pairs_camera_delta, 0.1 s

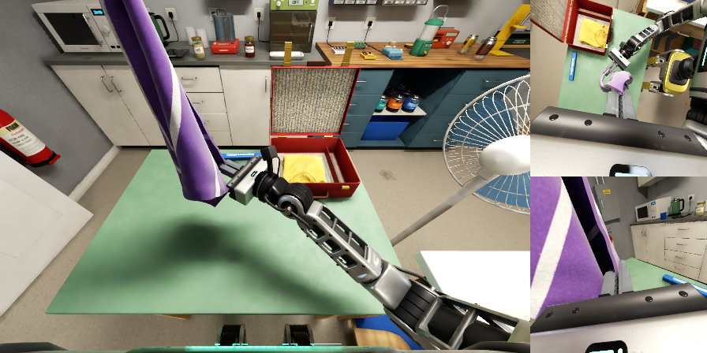R -115 -33 439, -85 -40 34, 53 -64 56, 3. L -169 -211 167, 42 60 68, 0 75 -66, 3. Base. Head 0 49. Camera 526, 0 -66 -75

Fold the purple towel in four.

R: position x=+0 y=+0 z=+0 grip=-3 | L: position x=+0 y=+0 z=+0 rotation rx=+0.0 ry=-0.1 rz=-0.1 grip=-2 | base forward=+0 left=+0 turn_left=+0.0
